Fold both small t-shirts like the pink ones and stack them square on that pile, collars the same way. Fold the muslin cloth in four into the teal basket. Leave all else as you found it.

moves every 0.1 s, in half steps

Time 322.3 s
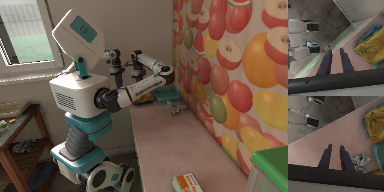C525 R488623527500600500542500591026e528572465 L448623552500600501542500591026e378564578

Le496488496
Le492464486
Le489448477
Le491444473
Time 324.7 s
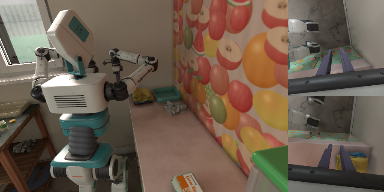C525 R442623563500600500489500599026e510572528 L395623563500600500489500599026e327545541

B500500572
B500500566
B500500560
L501500499 B500500553
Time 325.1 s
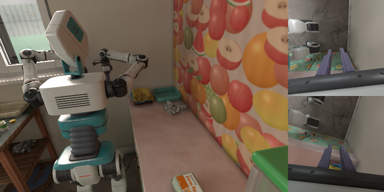C525 R422623569500600500469500595026e494572549 L375623560500600500469500595026e312545524

B500500544
R501500499 B500500534
B500500525
L501500501 B500500514
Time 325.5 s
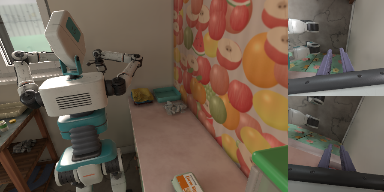C525 R411623570500600500460500592026e484572559 L366623557499600500460500592026e306545513

R503500500 L501500501 B503500504
B514500500
B529500499
B539499500
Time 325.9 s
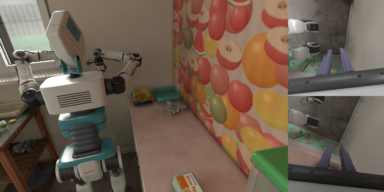C525 R410623578500600501460499592026e483573565 L364623565499600501460499592026e304545519

B539499501
B528500501
B512500499
B500500495
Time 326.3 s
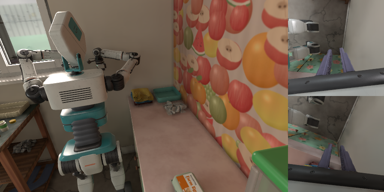C525 R407623589500600500460500592026e480573578 L362623575499600500460500592026e302545531

B497500489
R500500500 B498501482
B500501474
L501500501 B500500467
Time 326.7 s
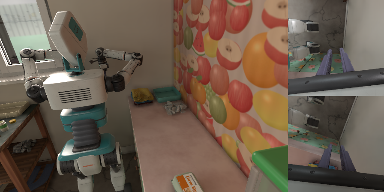C525 R414623587500600500466500594026e485573572 L368623576499600500466500594026e305545535

R503500500 L503500500 B500500461
B500500455
B501500449
B501500443
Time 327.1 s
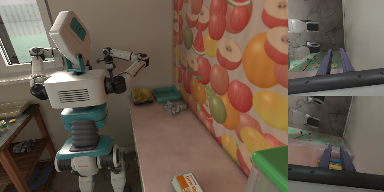C525 R430623583500600501480499598026e497573559 L383623580499600500480500598026e313545548

B500500438
B500500434
B500500430
L501500501 B500500426
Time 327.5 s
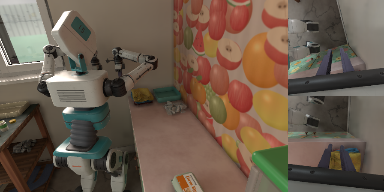C525 R451623574500600501501499600026e511573538 L404623581499600500501500600026e329545563

R501500499 B500500423
B500500421
B500500420
B500500419
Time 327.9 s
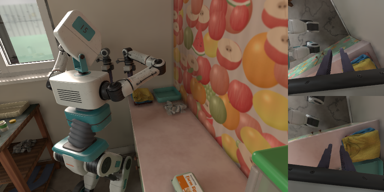C525 R472623558500600501526499597026e521573508 L428623576499600501526500597026e351545578

B500500418
B500500418
B500500419
B500500421
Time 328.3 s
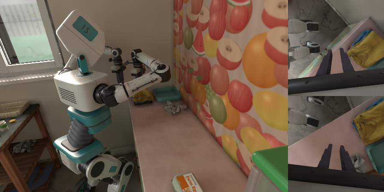C525 R489623537500600501549499587026e524573476 L451623565499600501549500587026e377545586

B500500424
B500500426
B500500429
B500500434
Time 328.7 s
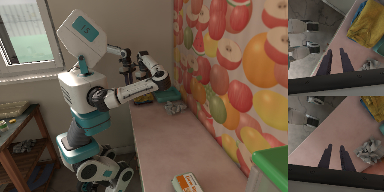C525 R499623514500600501568499574026e520573447 L469623551500600501568500574026e402545588

B500500439
B500500443
B500500448
B500500455
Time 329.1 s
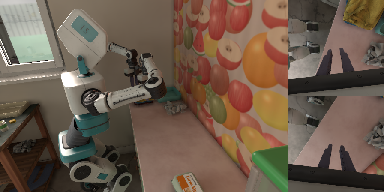C525 R504623496500600501579499561026e512573425 L480623538500600501579500561026e421545585

R500500503 L499500501 B500500461
B500500467
B500500474
B500500482
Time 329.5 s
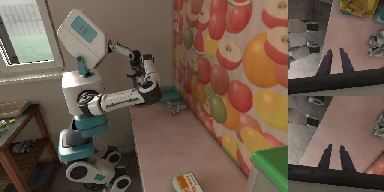C525 R505623487500600500585499553026e505573414 L484623530500600501585500553026e431545583

B500500489
L499500501
hold
hold
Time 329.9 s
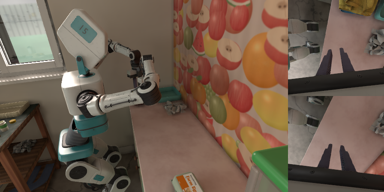C525 R505623485500600500585500552026e504573412 L485623529500600501585500552026e433545582

hold
hold
R519520526500504500500 L528520523500506500500
R540538553500510500500 L556538543500512500500
R548548565500512500500 L567548552499514501500e528540509
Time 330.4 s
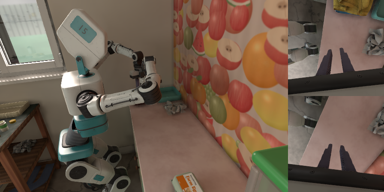C525 R509627491500600500587500549026e505574417 L491627533500600501587500548026e436550583

R547546560500512500500 L567546552500516500500e527538505
R544544560501512499500 L566544551501516499500e527540502
R546544562501512499500 L566546551500514497500e527540499
R548544562501510499500 L566546551499514499500
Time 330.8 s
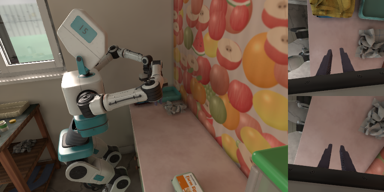C525 R519637505500600500591500541026e507578431 L506637545500600500592500538026e442559584

R547546560501510499500 L566544551500514500500
R546546562501512499500 L566544551501514499500
R546544562501512499500 L566544551500514497500
R547544563501512499500 L566544551500514497500e534548472
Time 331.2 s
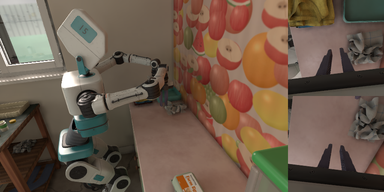C525 R529647518499600500594501533026e506584447 L520647556499600500596501528026e450570581

R546546559501510499500 L563544548501514499500e535548461
R535544544 L546544533501510499500
R523544530500498497500 L528544517
R518544524500496497500 L521544510
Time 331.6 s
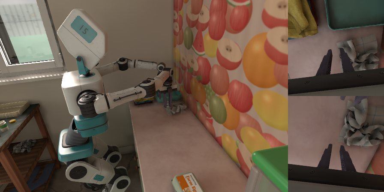C525 R537657528499600500596501529026e501589462 L530657564499600500598501521026e457581574

R517544523501496499500 L517544509
R511540514 L511538506
R503534506 L504532501
R500530500 L500530500
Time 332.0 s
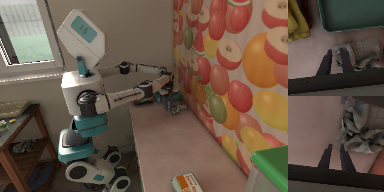C525 R539666531499600500595501531026e498594468 L532666565499600500598501521026e458587571

R500530500 L500532500
R501532499 L500530500
R500528500 L500528500
R500516500 L500518500
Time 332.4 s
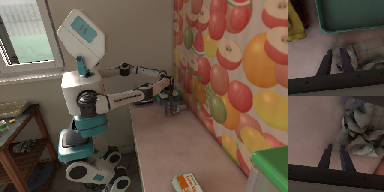C525 R539672531500600500595500531026e498598468 L532673566500600500598500521026e459591571

R500506500
hold
hold
hold
R500502503500502500500 L499502499
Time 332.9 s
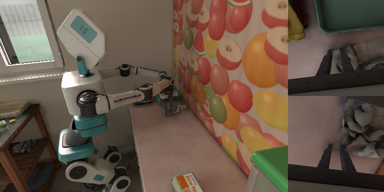C525 R539673531500600500595500531026e498598469 L532673565500600500598500521026e459592571

R500504506 L494504497
R500504506500504500500 L493504498499498499500
R500502503 L494502500e493488513
R500502503500502500500 L496502499
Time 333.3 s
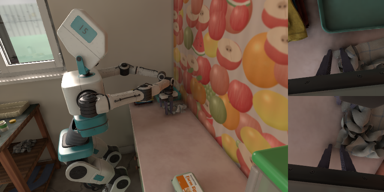C525 R539674532500600500596500529026e497599470 L531674565500600500598500522026e458590573

L500500497
hold
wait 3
R500502500 L500502500
R500506500 L500504500
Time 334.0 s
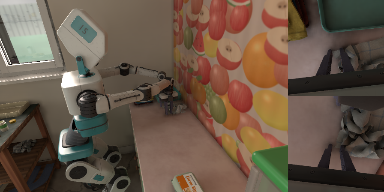C525 R539674532500600500596500528026e496599471 L531674565500600499598500522026e458590573

R500508500 L500504500
R500508500 L500504500
hold
L500506500
hold
R500508500500500500496 L500506500501500501496
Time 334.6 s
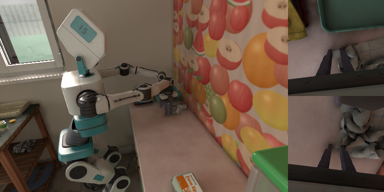C525 R539675532500600500596500528026e496599471 L531675565501600499598499522026e458590573

R501508499 L501508501
R503508500499500501492 L501508501500500500492
R504508501 L504506501
R504508501499500501496 L506506503500500500490
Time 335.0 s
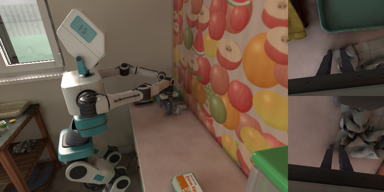C525 R540675532500600500596500528018e495599472 L531675565501600500598499522026e458591573

L506506500
R503508500500500500493 L504506501501500501500
R508508500500500500493 L507508502501500501491
R510508502499500501495 L511508503501500501492
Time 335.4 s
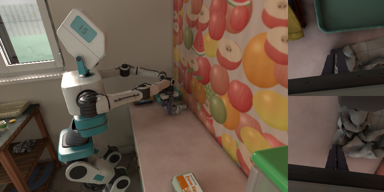C525 R541675533500600501596499528003e494600474 L533675565501600500598499522008e459592570

R507508502
L501506501500500500495
hold
R499510499
